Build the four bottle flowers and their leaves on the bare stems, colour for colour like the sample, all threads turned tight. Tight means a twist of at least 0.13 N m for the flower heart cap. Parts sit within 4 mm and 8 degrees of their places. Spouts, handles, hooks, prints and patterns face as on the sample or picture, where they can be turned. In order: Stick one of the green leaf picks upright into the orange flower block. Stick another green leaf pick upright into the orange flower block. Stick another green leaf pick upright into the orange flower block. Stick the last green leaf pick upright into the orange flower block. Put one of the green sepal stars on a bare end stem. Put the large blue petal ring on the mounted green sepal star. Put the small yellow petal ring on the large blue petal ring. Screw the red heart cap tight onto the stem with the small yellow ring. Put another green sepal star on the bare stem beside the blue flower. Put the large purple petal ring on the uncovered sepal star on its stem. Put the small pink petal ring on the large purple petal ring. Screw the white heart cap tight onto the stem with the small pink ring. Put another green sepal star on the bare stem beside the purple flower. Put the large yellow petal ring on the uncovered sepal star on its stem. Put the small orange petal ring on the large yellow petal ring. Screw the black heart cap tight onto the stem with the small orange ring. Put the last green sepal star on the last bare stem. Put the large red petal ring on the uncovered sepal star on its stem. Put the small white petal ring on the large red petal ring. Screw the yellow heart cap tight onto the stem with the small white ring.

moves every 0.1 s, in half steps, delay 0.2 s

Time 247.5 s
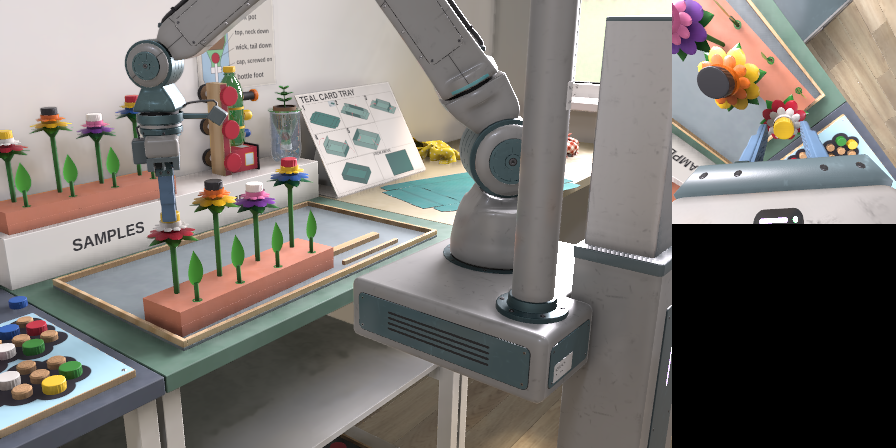C517 R431576509500600500521500402045e507473503

R502474499
R503452501
R503436498
R514430489
R526434478
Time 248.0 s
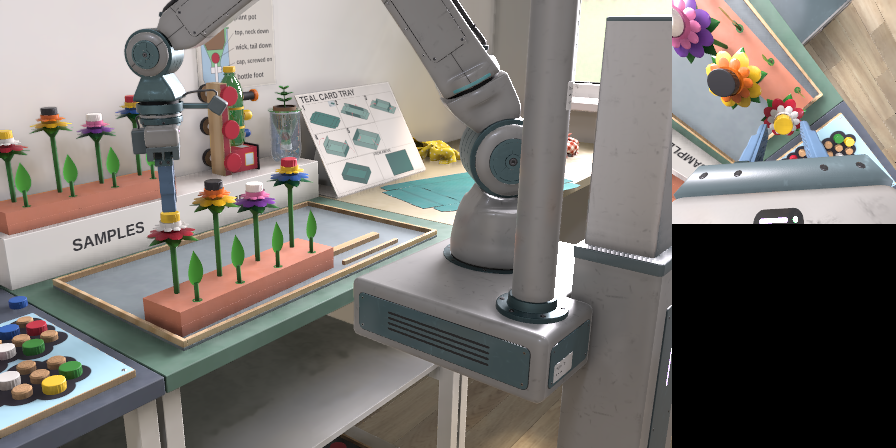C517 R432567509500600500521500402045e511470502

R540444469
R546458465
R540474469
R526486478
R512496490
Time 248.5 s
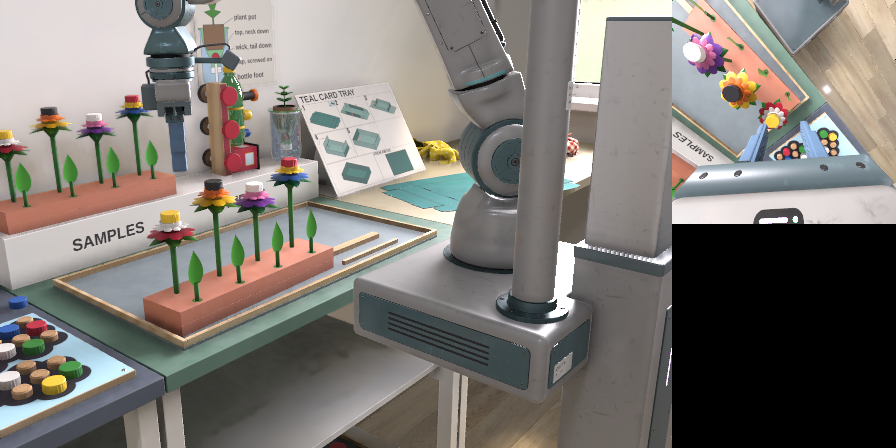C517 R441554502499600500521500402045e524463500

hold
R500500500
hold
hold
hold
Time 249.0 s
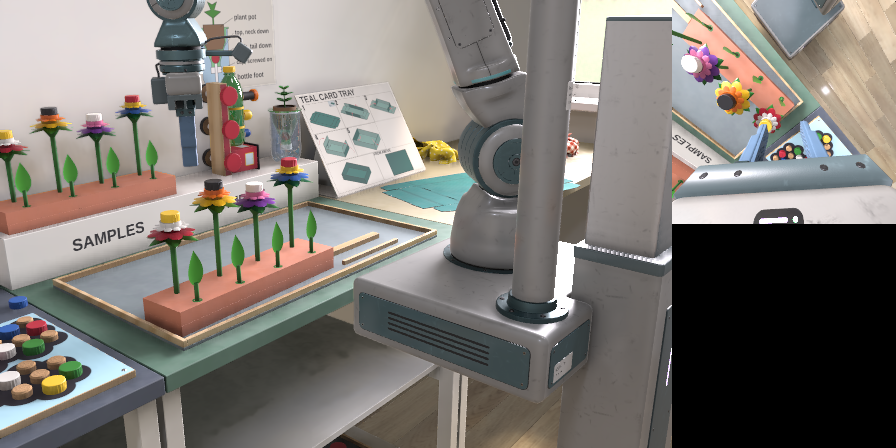C517 R443553500500600500521500402045e526463500

hold
hold
hold
hold
hold
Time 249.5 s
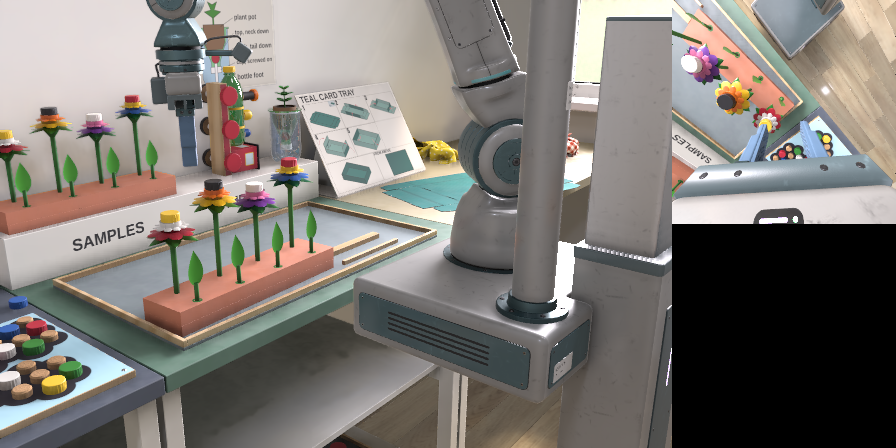C517 R443553500500600500521500402045e526463500

done
